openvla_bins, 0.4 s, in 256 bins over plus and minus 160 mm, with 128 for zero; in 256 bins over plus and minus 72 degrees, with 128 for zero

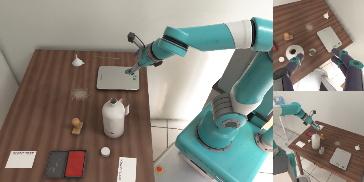R -10 -96 769, -49 13 86, 48 -79 39, 57, tips 0 -38 122, 10 33 123, -10 33 123. Camera 873, 6 -65 -76

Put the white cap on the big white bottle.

110 174 136 137 105 80 96 128 131 128 128 126 128 128 126 128
